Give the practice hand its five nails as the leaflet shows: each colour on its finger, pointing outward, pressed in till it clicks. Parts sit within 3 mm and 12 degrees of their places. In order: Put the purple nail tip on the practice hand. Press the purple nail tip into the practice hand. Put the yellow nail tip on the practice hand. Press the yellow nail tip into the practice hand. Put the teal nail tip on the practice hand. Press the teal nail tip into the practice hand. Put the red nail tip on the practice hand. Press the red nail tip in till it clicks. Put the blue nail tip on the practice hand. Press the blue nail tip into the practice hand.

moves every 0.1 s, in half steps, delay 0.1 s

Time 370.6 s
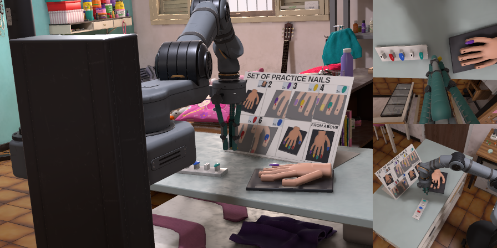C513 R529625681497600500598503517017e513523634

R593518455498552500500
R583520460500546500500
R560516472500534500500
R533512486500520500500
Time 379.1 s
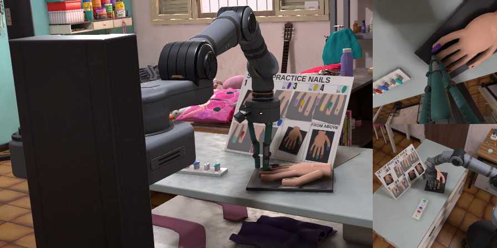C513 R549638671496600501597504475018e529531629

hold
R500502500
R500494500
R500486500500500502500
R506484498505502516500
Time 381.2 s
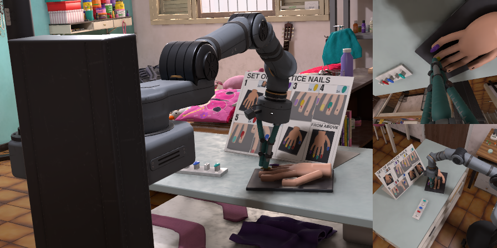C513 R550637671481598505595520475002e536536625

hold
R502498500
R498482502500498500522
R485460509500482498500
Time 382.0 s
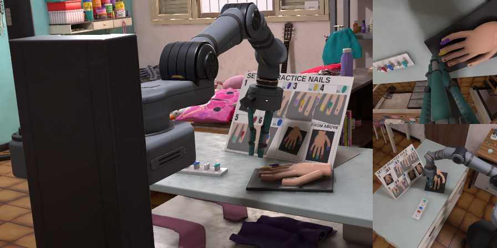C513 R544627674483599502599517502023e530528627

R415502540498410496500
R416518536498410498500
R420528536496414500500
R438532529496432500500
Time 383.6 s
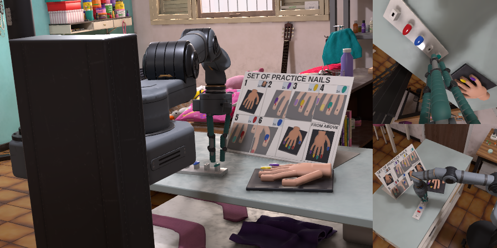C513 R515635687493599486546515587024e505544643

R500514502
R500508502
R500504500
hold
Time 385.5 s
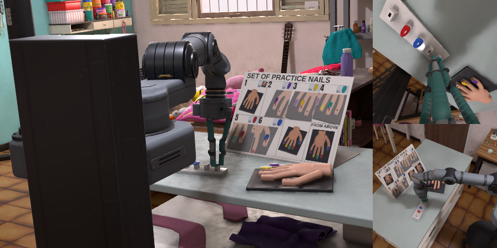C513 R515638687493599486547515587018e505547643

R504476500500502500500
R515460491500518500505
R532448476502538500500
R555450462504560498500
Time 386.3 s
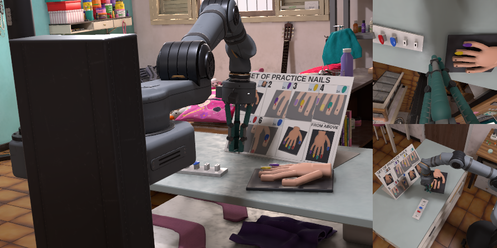C513 R532625675489599496592512537018e519525632

R576520446500586504500e565492451
R559526458500568504500
R538522473500546504500
R519514487498524502500
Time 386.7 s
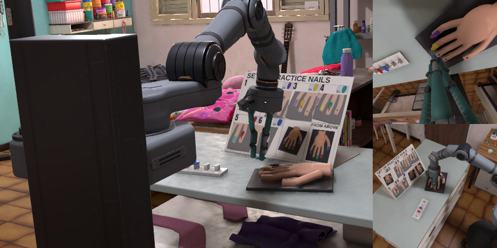C513 R547629665485599503597515481018e533523622

hold
hold
hold
hold
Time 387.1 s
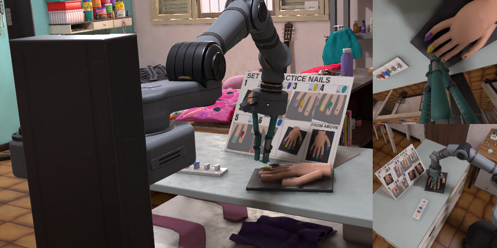C513 R548630664485599504595516474018e535524620

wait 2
R494506500
R488512501498498502500
R488518503
R492520503500500500500
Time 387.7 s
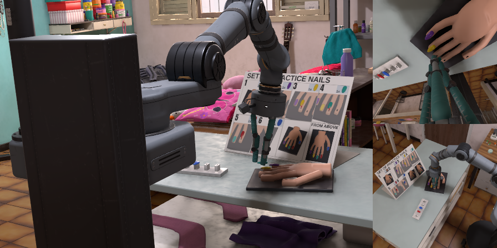C513 R547632664484599502595516475018e534525621

R496518500
R498514500
R500512500
R500510500
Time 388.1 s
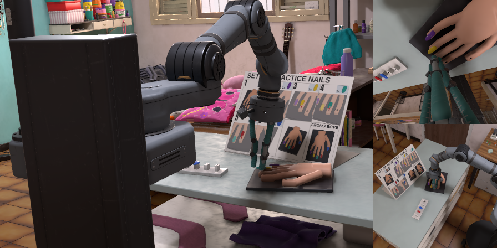C513 R546636664484599503595516475018e534527622

hold
hold
hold
R500502500500500500490
hold
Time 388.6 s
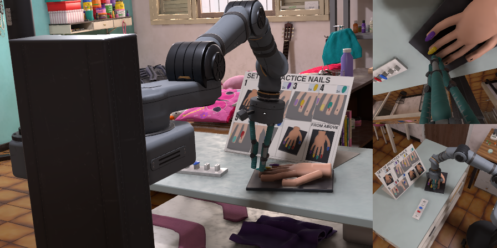C513 R546636664484599503595516475018e534528622

hold
hold
hold
R502506500
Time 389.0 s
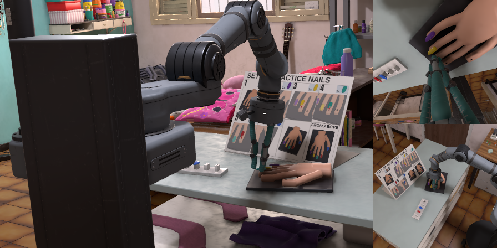C513 R546636664484599503595516475017e534527622

R502510500
R502514500
R502516500
R502514500
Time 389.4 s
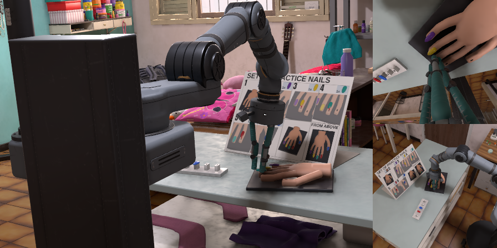C513 R546637664484599503595516475017e534528623

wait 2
R502514500
hold
R500510500
R500506500500500500510
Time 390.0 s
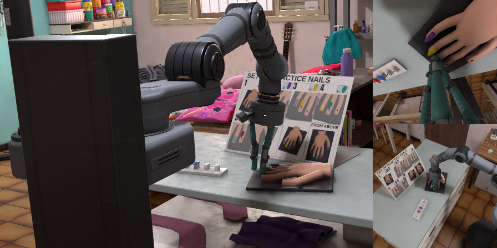C513 R546638664484599503595516475017e534529623

R500504500500500500504
hold
hold
R500504500
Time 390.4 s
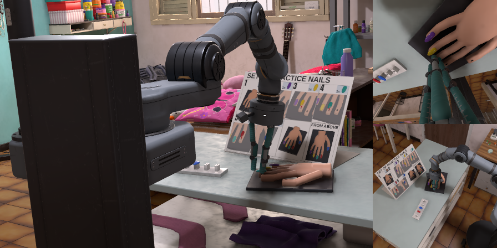C513 R546638664485599503596516475021e534528623

R500494500
R500486500500500502500
R502480500502502504500
R504476498504502506478
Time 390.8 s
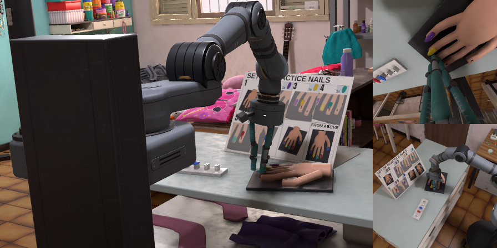C513 R546638664484599503595516475021e534528622

R504484496
hold
hold
hold
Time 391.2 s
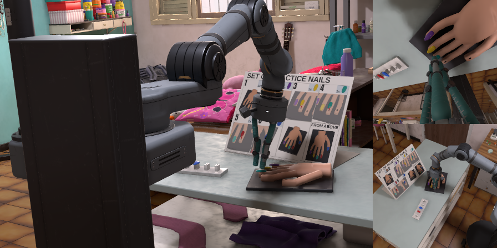C513 R547634664482598505595519475008e536526621

hold
R500500500
R500508500
R500516500
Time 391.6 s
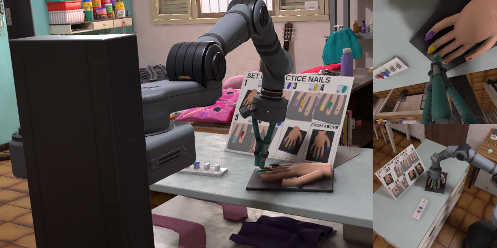C513 R546635664482598505595519475002e536526621

R500520500
R500520500
R500514500
R500514500
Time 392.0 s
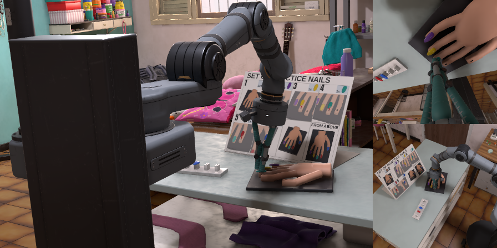C513 R546637664482598505595519475002e536529621

hold
hold
R500500500
R498484500500498502521
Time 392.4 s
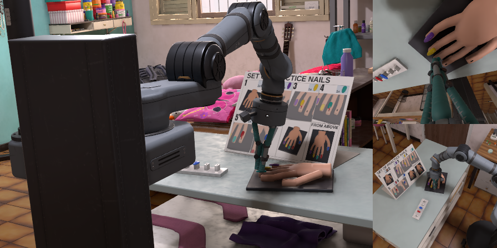C513 R546637664482598506595519475002e536529621

R486466507500492500500
R471456516502482496500
R444460534504464494500
R423470550503448492500
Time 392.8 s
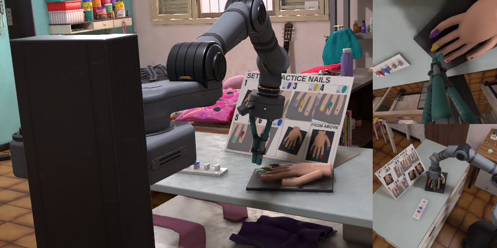C513 R543631666482598505597518481002e533524622

R410478559503440492500
R408484559503436490500
R408492557503436490500
R406502557501436492500
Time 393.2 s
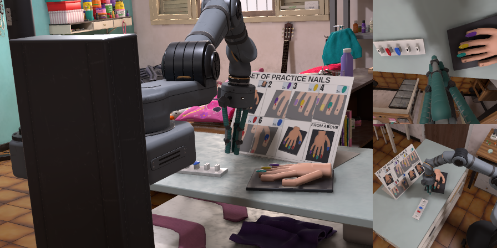C513 R525626677487599502596512525019e518522629

R406512559502436494500
R408520559500436494500
R412522555500438494500
R417524550500444494500
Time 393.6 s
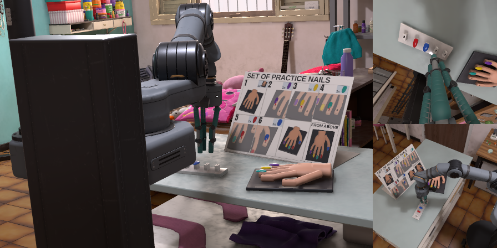C513 R505628690493600497573507568023e501529640

R441522538500460496500
R464518523500476498500
R487510511502488498500
hold
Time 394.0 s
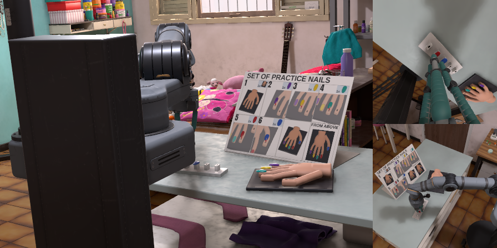C513 R491632698497600494548506588023e488541647

hold
hold
hold
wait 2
R500510500500502502500
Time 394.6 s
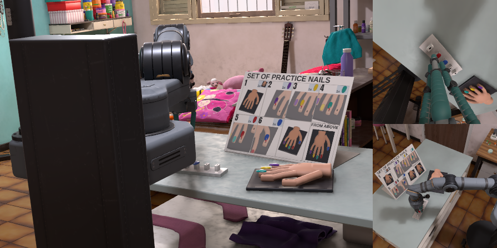C513 R490633699498600495546505588023e488541647

R502522500
R502524500500500502500
R500520502
R500514500
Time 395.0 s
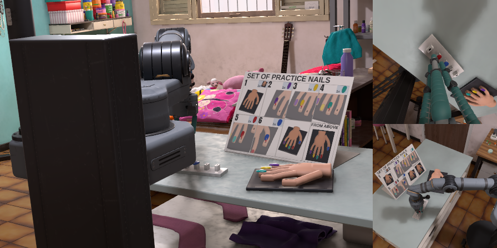C513 R491636699497600495547506588023e488543647

R500508500
R500504502
hold
R500500500
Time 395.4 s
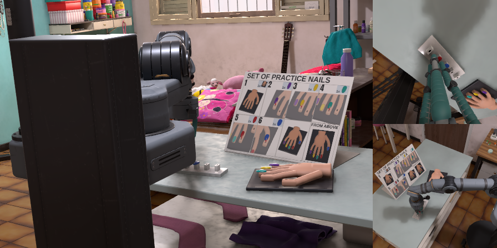C513 R491638699497600496547506588023e488545647

R500500500500500500490
hold
R500500500
hold
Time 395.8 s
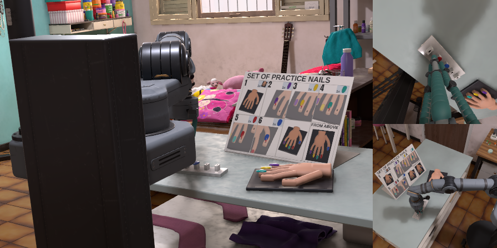C513 R491638699497600496547506588018e488545647

hold
hold
hold
R500500500500500500506
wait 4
R500490500
R502478498500502500500
R513464489500508500500
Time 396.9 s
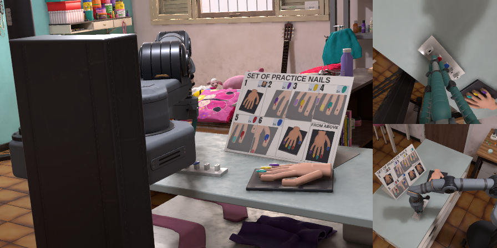C513 R491638699497600496547506588017e488545647

R528458478500518500500
R555458460500536500500
R578464440498554500500
R589472431500562500500e572438449
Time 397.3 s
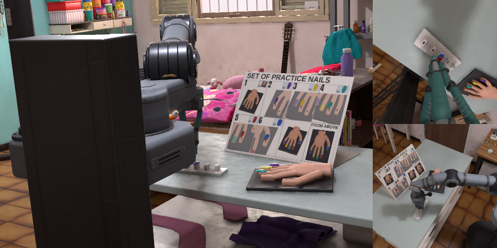C513 R497629694497600497560504580017e494533643

R593478427500562500500
R593488427498564500500
R593496429498564500500
R593506429498564500500
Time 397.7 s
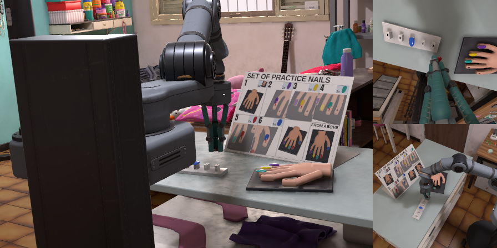C513 R518625678496600499590504543017e510520631

R593514427500564500500
R591518429500562500500
R584520436500556502500
R561518453500540502500
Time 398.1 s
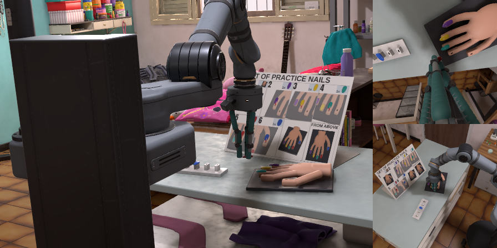C513 R538627663496600501600504495017e524516621

R536516473500524500500
R513508489500512498500
hold
R500500500
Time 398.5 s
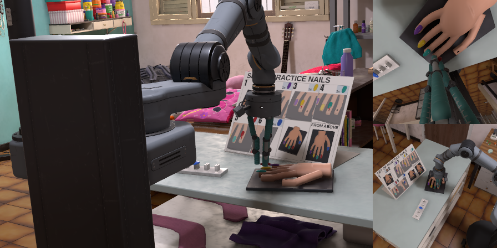C513 R547630656495600502596505474017e531516617

hold
hold
hold
hold
R496506502498498502500
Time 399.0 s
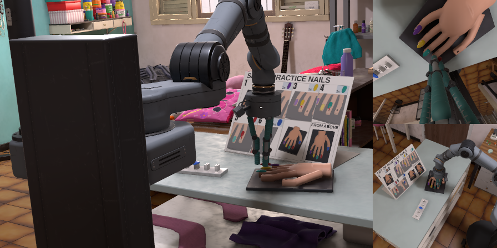C513 R547630656495600502596505474017e531516617

R492512503
R492518503
R494520500
R496518500502498500500
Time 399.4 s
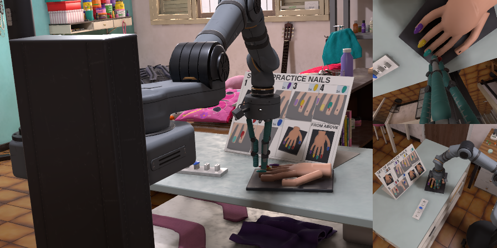C513 R546633656494600501597506474017e531518618

R498516500
R500512500
R502508500
hold
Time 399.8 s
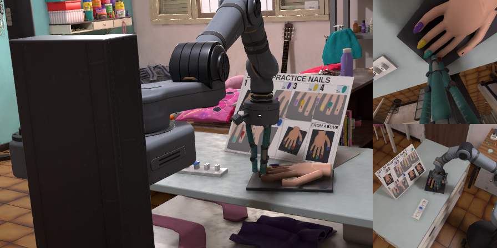C513 R545636656494600501597506475017e531521619

hold
R500502500
R500502500500500500490
hold
hold
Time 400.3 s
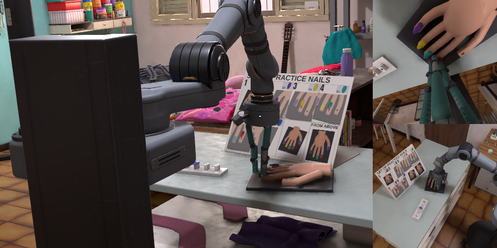C513 R546637656494600502597506475017e532521619

hold
hold
R502506500
R502510500
R504514500
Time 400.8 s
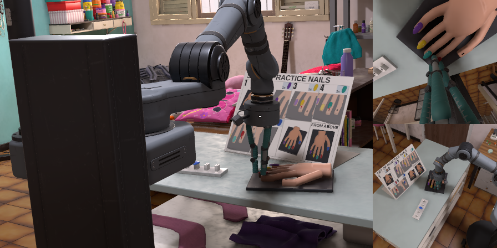C513 R546637656494600502597506475016e532521619

R504518500
R504518500
hold
hold
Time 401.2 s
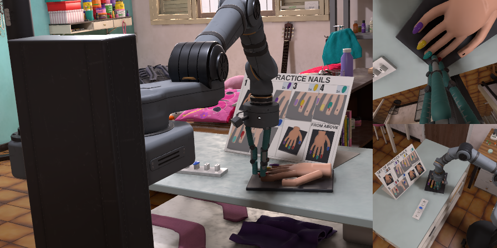C513 R545638656495600502597505475016e532522620

R506514500
hold
R504510500
R502506500500500500510
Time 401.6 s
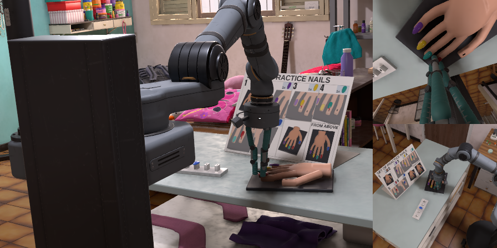C513 R545638656495600502597506475016e532522620

R500506500500500500505
hold
R502506500
R502504500
